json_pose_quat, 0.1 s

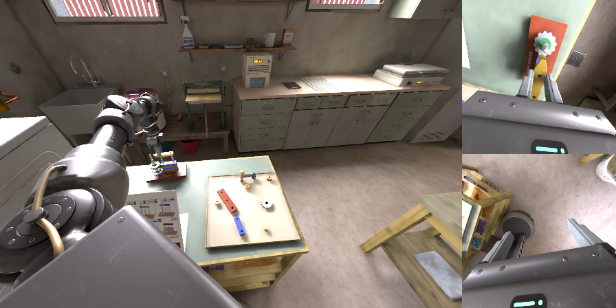R 450 -468 1203, 0 0 -100, 0 -100 0, 110. L 434 744 969, -4 -4 -100, 70 71 -6, 23. Base. Head 35 41. Camera 119 49 1543, 61 43 -66, 57 -82 0
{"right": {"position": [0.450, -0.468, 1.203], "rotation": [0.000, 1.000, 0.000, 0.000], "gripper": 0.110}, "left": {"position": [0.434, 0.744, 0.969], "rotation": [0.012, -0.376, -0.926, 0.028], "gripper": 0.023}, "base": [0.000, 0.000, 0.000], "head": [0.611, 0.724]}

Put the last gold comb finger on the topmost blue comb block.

{"right": {"position": [0.450, -0.468, 1.202]}, "left": {"position": [0.434, 0.744, 0.965], "gripper": 0.000}}
